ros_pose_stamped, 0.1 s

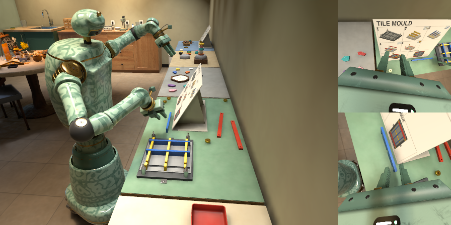R 484 -137 99, 38 54 -75, 92 -13 37, 26. L 506 253 334, 62 -19 -76, -30 -95 -1, 30. Base. Camera 641 -1182 652, -10 89 -45, 99 10 -2
right_pose: {position: {x: 0.4836, y: -0.1375, z: 0.0989}, orientation: {x: -0.666, y: -0.658, z: -0.347, w: 0.065}}
right_gripper: {position: 0.0260}
left_pose: {position: {x: 0.5064, y: 0.2526, z: 0.3344}, orientation: {x: 0.928, y: -0.144, z: 0.340, w: 0.050}}
left_gripper: {position: 0.0302}
base: {forward: 0.0000, left: 0.0000, turn_left: 0.000}

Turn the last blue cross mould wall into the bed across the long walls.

right_pose: {position: {x: 0.4883, y: -0.1173, z: 0.0753}, orientation: {x: -0.630, y: -0.689, z: -0.349, w: 0.075}}
left_pose: {position: {x: 0.5063, y: 0.2526, z: 0.3344}, orientation: {x: 0.928, y: -0.144, z: 0.340, w: 0.050}}
base: {forward: 0.0000, left: 0.0001, turn_left: 0.000}
